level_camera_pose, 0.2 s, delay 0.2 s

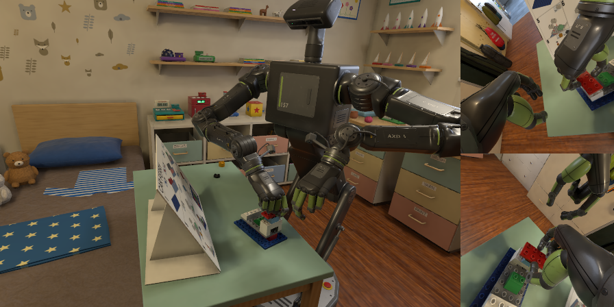R 146 461 717, 8 100 -1, 63 -6 -78, 16, tips 19 25 107, 17 67 109, 6 45 62, -10 43 56, -22 41 51. L 222 396 639, 1 100 0, 82 -1 58, 30, tips 15 -24 124, 23 -69 125, 7 -70 126, -10 -40 66, -22 -39 59. Base. Camera 553, 1 35 94, 100 -4 0
R537615429508600499563494422016t500500500i500500500m500500500r500500500l500500500 L556599410501600500582499558030t500500500i500500500m500500500r500500500l500500500 B500500500

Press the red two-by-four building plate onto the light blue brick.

R537616430508600499563494423024t499497500i499507499m500499506r500498504l501497503 Ll500501499
